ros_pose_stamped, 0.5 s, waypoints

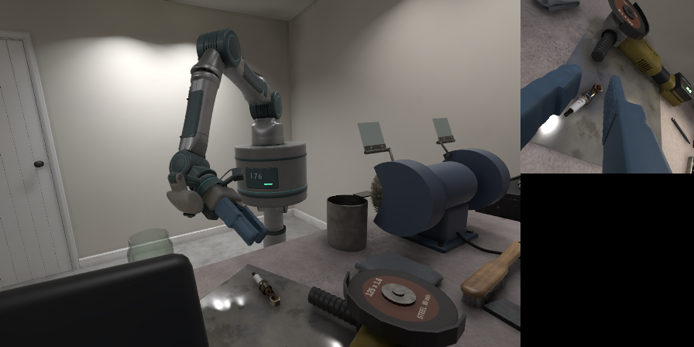R 711 157 105, 40 78 -48, 89 -22 40, 30. Camera 1130 323 314, -93 -31 -19, -31 95 -6
pose: {position: {x: 0.7111, y: 0.1570, z: 0.1051}, orientation: {x: -0.609, y: -0.606, z: -0.487, w: 0.160}}
gripper: {position: 0.0295}

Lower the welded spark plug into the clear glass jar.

pose: {position: {x: 0.7100, y: 0.1489, z: 0.0966}, orientation: {x: -0.717, y: -0.447, z: -0.499, w: 0.191}}
